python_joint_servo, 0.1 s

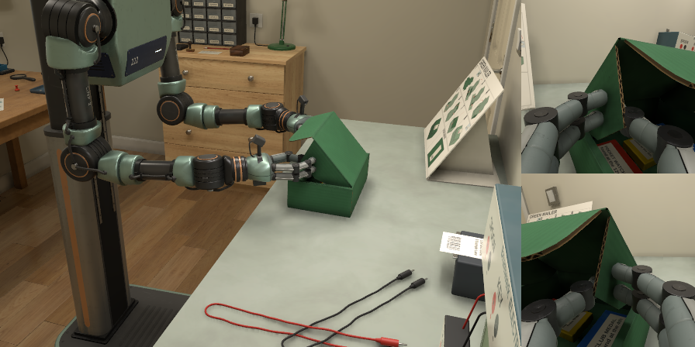R joints -8 -2 104 81 -24 13, 587 -135 119, 92 40 4, 40 -91 -8, 5, tips 0 -10 145, 12 11 146, -12 12 147. L joints 0 -5 96 81 -35 11, 609 78 121, 82 -57 4, -57 -82 8, 2, tips 0 9 146, 12 -9 146, -12 -11 147. Torso joints 732. Base. Camera 774 -1270 601, -24 88 -41, 97 26 0
right.servo_j([-0.143, -0.037, 1.809, 1.417, -0.418, 0.222])
right.gripper.move(0.005)
right.move_thumb(0.000, -0.010, 0.145)
right.move_index(0.012, 0.011, 0.146)
right.move_middle(-0.012, 0.012, 0.147)
left.servo_j([-0.002, -0.083, 1.670, 1.414, -0.616, 0.190])
left.gripper.move(0.002)
left.move_thumb(0.000, 0.009, 0.146)
left.move_index(0.012, -0.009, 0.146)
left.move_middle(-0.012, -0.011, 0.147)
torso.move(0.732)
base.move(0.000, 0.000, 0.000)

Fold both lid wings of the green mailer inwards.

right.servo_j([-0.135, -0.032, 1.799, 1.423, -0.428, 0.224])
right.gripper.move(0.008)
right.move_thumb(0.000, -0.012, 0.145)
right.move_index(0.012, 0.013, 0.146)
right.move_middle(-0.012, 0.013, 0.146)
left.servo_j([0.006, -0.080, 1.655, 1.424, -0.633, 0.188])
left.gripper.move(0.000)
left.move_thumb(0.000, -0.002, 0.141)
left.move_index(0.012, 0.000, 0.144)
left.move_middle(-0.012, 0.000, 0.143)
